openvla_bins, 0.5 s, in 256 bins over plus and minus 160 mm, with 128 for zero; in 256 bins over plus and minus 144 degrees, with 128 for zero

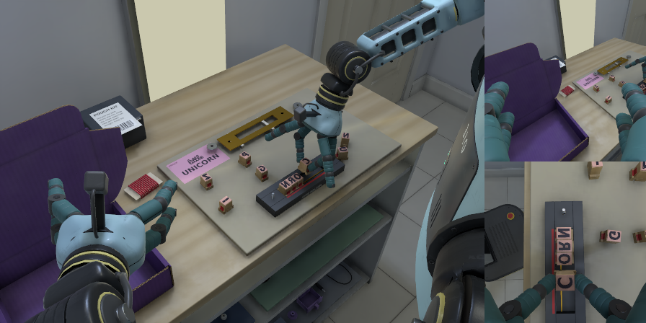R 123 1 925, -34 84 42, -64 -53 55, 112, tips 19 -89 118, 19 89 118, -19 16 131, -19 -16 131. L -154 48 533, -14 -39 91, 99 2 17, 112, tips 19 66 131, 19 -66 131, -19 -66 131, -19 66 131. Base. Camera 720, 1 -73 -68

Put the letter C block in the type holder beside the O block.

128 134 134 128 128 128 255 128 128 128 128 128 128 128 128 128 128 128 128 128 128 128 128 128 128 255 128 128 128 128 128 128 128 128 128 128 128 128 128 128 128
